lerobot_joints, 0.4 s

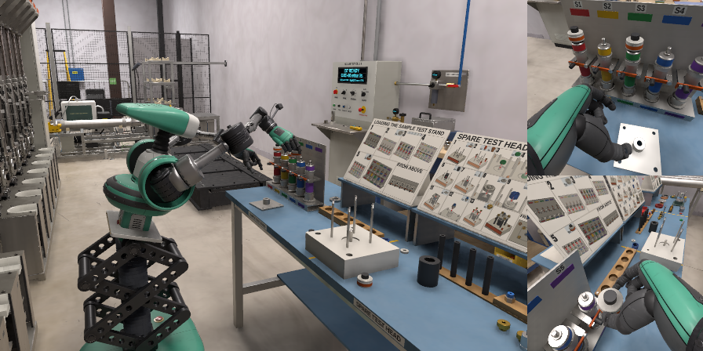R joints 140 12 -103 72 -108 101 -38, 681 -74 1069, 57 10 -81, 17 -99 0, 24, tips 15 19 124, 15 72 125, 6 45 63, -10 43 56, -22 42 51. L joints 129 51 -94 125 61 -79 126, 560 78 966, 33 -47 -82, -81 -58 1, 41, tips 15 -8 124, 15 -85 126, 6 -43 74, -10 -40 66, -22 -39 60. Torso joints 120. Base. Camera -152 -1623 1407, 39 89 -25, 92 -40 0
{"right_j1.pos": 140.2, "right_j2.pos": 12.1, "right_j3.pos": -102.5, "right_j4.pos": 71.6, "right_j5.pos": -107.7, "right_j6.pos": 101.3, "right_j7.pos": -37.9, "right_grip.pos": 25, "right_thumb_x.pos": 14.9, "right_thumb_y.pos": 19.3, "right_thumb_z.pos": 124.4, "right_index_x.pos": 15.4, "right_index_y.pos": 71.9, "right_index_z.pos": 125.2, "right_middle_x.pos": 6.1, "right_middle_y.pos": 44.7, "right_middle_z.pos": 63.2, "right_ring_x.pos": -10.4, "right_ring_y.pos": 42.5, "right_ring_z.pos": 56.1, "right_little_x.pos": -21.9, "right_little_y.pos": 41.6, "right_little_z.pos": 51.1, "left_j1.pos": 128.6, "left_j2.pos": 50.6, "left_j3.pos": -93.7, "left_j4.pos": 125.4, "left_j5.pos": 61.0, "left_j6.pos": -78.8, "left_j7.pos": 126.3, "left_grip.pos": 43, "left_thumb_x.pos": 14.9, "left_thumb_y.pos": -8.1, "left_thumb_z.pos": 124.4, "left_index_x.pos": 14.7, "left_index_y.pos": -85.0, "left_index_z.pos": 125.6, "left_middle_x.pos": 6.0, "left_middle_y.pos": -43.4, "left_middle_z.pos": 74.3, "left_ring_x.pos": -10.0, "left_ring_y.pos": -39.9, "left_ring_z.pos": 66.1, "left_little_x.pos": -21.5, "left_little_y.pos": -39.0, "left_little_z.pos": 59.7, "t1.pos": 119.7, "forward.pos": 0.0, "left.pos": 0.0, "turn_left.pos": 0.0}

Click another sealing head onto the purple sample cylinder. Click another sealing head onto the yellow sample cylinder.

{"right_j1.pos": 139.1, "right_j2.pos": 10.6, "right_j3.pos": -103.1, "right_j4.pos": 67.9, "right_j5.pos": -108.4, "right_j6.pos": 99.7, "right_j7.pos": -39.6, "right_grip.pos": 9, "right_thumb_x.pos": 17.9, "right_thumb_y.pos": 44.3, "right_thumb_z.pos": 117.4, "right_index_x.pos": 18.4, "right_index_y.pos": 46.9, "right_index_z.pos": 117.2, "right_middle_x.pos": 6.1, "right_middle_y.pos": 44.5, "right_middle_z.pos": 63.6, "right_ring_x.pos": -10.6, "right_ring_y.pos": 42.7, "right_ring_z.pos": 56.0, "right_little_x.pos": -21.5, "right_little_y.pos": 41.6, "right_little_z.pos": 50.9, "left_j1.pos": 128.5, "left_j2.pos": 50.8, "left_j3.pos": -93.7, "left_j4.pos": 125.3, "left_j5.pos": 61.1, "left_j6.pos": -78.4, "left_j7.pos": 126.0, "left_grip.pos": 43, "left_thumb_x.pos": 14.1, "left_thumb_y.pos": -7.5, "left_thumb_z.pos": 124.4, "left_index_x.pos": 14.7, "left_index_y.pos": -85.0, "left_index_z.pos": 125.6, "left_middle_x.pos": 6.0, "left_middle_y.pos": -43.4, "left_middle_z.pos": 74.4, "left_ring_x.pos": -10.1, "left_ring_y.pos": -40.0, "left_ring_z.pos": 66.3, "left_little_x.pos": -20.8, "left_little_y.pos": -39.1, "left_little_z.pos": 58.9, "t1.pos": 119.7, "forward.pos": 0.0, "left.pos": 0.0, "turn_left.pos": 0.0}
